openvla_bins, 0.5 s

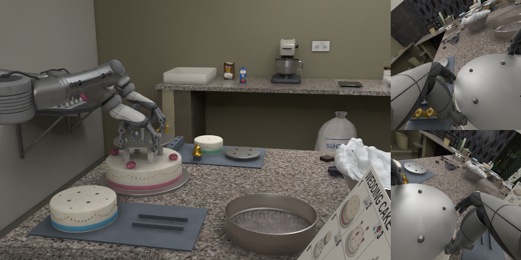R -182 51 1331, 3 92 38, 98 4 -17, 89, tips 10 -1 134, 26 104 135, 7 104 135, -11 44 71. L -177 3 1510, 2 99 12, -99 3 -10, 90, tips 10 3 133, 24 -105 135, 7 -102 135, -11 -44 70. Base. Camera 547, -1 -96 -26

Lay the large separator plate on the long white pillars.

130 129 122 128 129 127 199 128 128 128 128 128 128 128 128 128 128 128 128 130 125 138 128 128 128 212 128 128 128 128 128 128 128 128 128 128 128 128 128 128 128
